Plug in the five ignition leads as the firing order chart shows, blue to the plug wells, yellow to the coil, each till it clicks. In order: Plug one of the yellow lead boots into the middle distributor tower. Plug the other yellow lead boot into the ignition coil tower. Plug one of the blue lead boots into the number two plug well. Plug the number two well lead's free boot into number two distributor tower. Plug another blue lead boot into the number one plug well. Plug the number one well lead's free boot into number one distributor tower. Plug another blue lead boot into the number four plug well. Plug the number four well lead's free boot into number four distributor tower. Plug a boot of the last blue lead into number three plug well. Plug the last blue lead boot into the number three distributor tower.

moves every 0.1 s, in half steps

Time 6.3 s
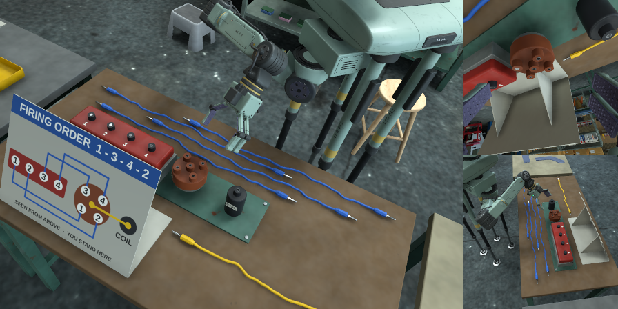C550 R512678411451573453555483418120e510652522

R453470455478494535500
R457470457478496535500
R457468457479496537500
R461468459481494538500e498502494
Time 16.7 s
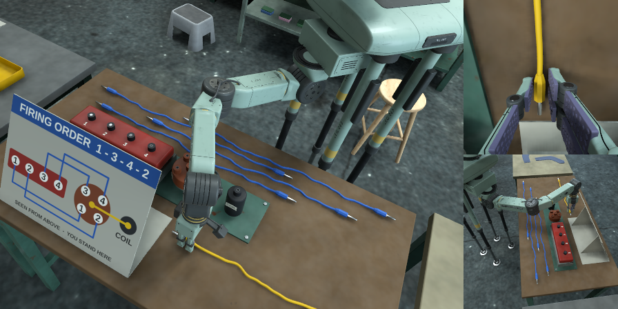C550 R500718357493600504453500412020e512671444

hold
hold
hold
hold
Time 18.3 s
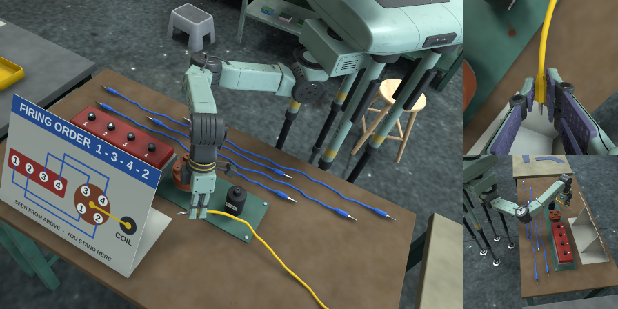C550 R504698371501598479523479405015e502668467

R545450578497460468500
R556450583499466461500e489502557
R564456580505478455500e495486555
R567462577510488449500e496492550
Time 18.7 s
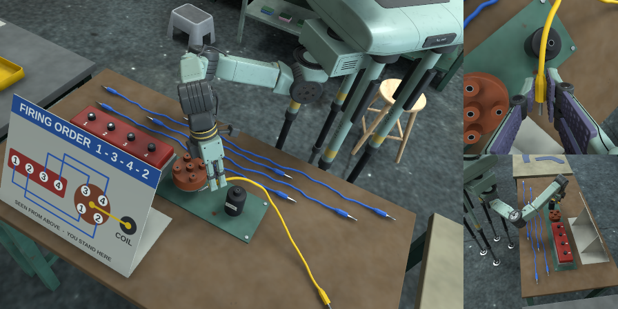C550 R516689387531593482535471411014e500669480

R561468572513498446500e494510541
R547474562516508447500
R532476556520516449500
R516476547523520452500
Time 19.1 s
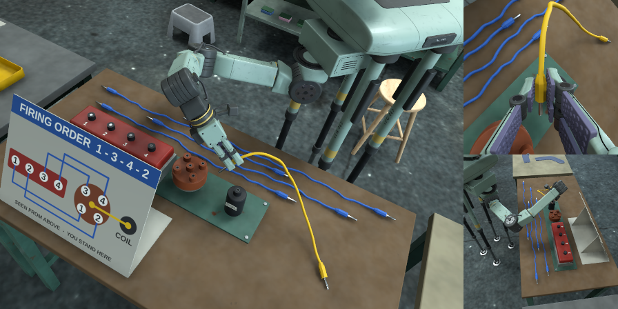C550 R524684399558581487521470407014e498672488

R502476540524526454500
R490478531523530457500
R481478525521532461500
R475480523518534463500
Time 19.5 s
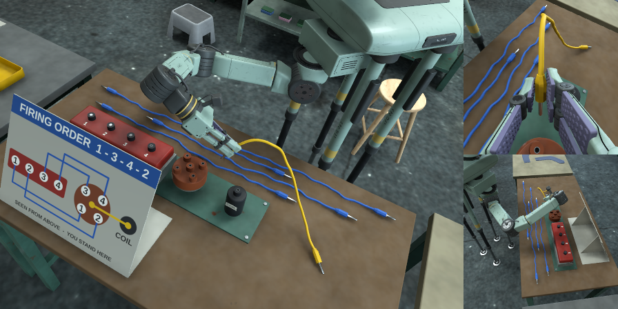C550 R523679406577562484494483402014e498678495

R468480518517538466500e503514549
R462482515516542467500e506510557
R460484509512544472500
R457488506509548474500
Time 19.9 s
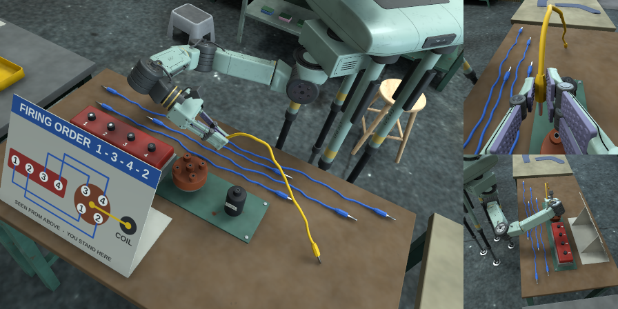C550 R515675409581545464460500408014e499680506

R455490502505550479500e512530562
R454494501501550484500
R454498498498550487500
R454502498495552489500
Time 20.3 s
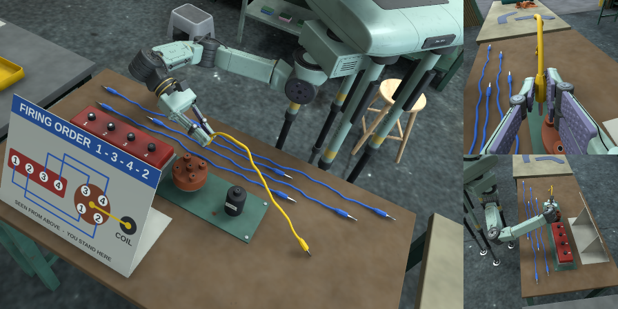C550 R507674409571538440434506425015e502685520

R458506496489552491500
R464512494484552494500
R470516492479550495500
R477518492475548496500
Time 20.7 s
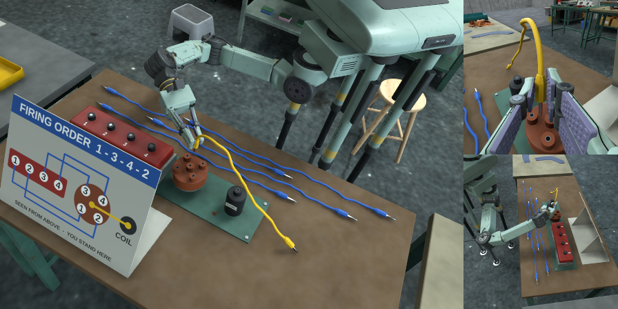C550 R499676407546528415412504454015e508693534

R485518493472542495500
R493518493473536497500e542548549
R497514495479526498500e532540531
R499510496484518499500e523536518
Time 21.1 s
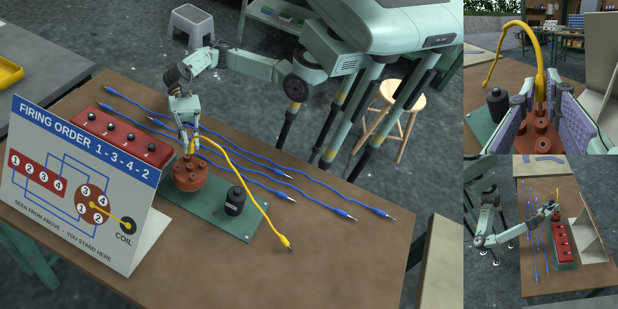C550 R497680406521509403402501479015e516703544

R499506498490510500500e513524508
hold
hold
hold
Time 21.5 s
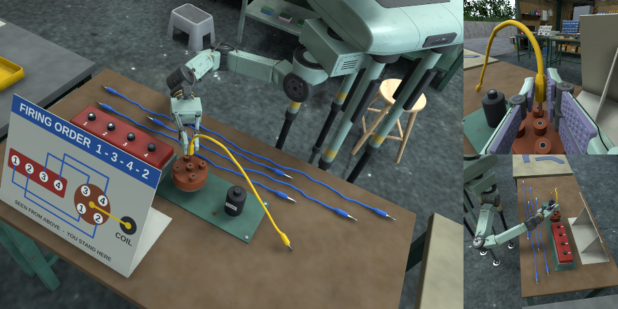C550 R497680406518506402402500482015e518706545

R500500500
hold
hold
R502514496
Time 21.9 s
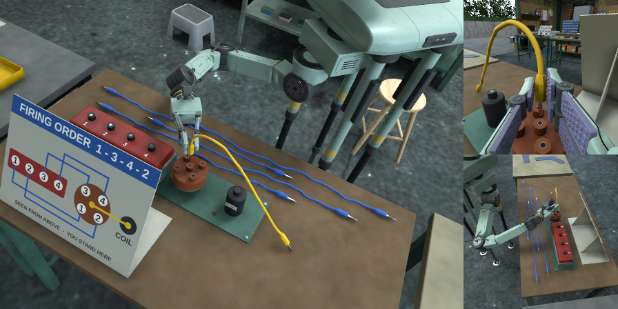C550 R497680406518506402402500482015e518706545

R504528492504500502500
R504528492
R502522496
R500520500
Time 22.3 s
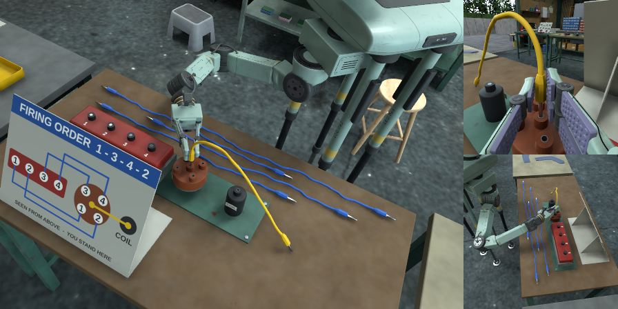C550 R497686404518508402402499482015e518707545

R498522501
R500530500
R502530499
R502532499
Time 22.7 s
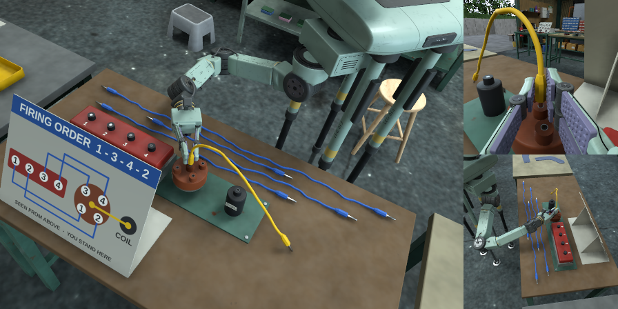C550 R497690405518507402402499482014e520711545

R502532499
R500536497
R502532496
R502524496
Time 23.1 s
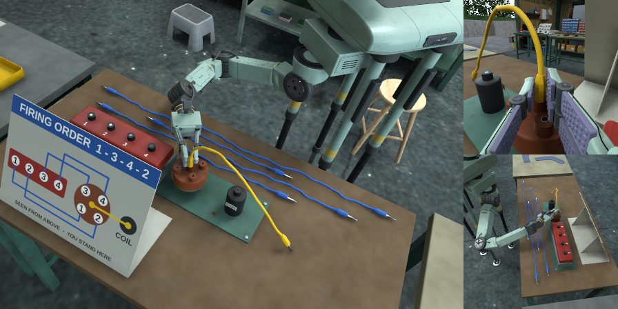C550 R497693405517506402402499483014e521715545

hold
R502514496
R502502496
R502500496
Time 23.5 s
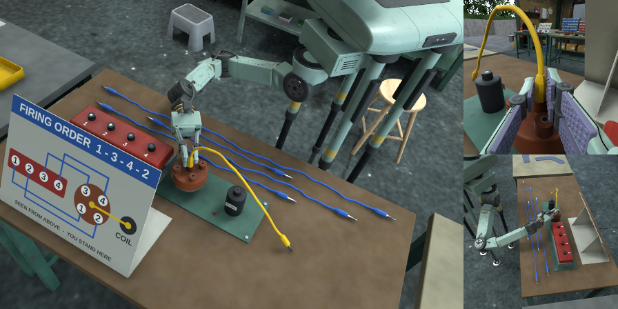C550 R497693405518507402402499482014e521714545

hold
hold
hold
hold
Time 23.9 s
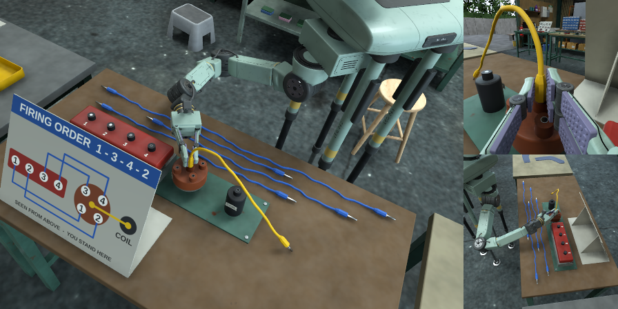C550 R497693405518507402402499482014e520713545

hold
hold
hold
R502500499500500500510
R502500499500500500508
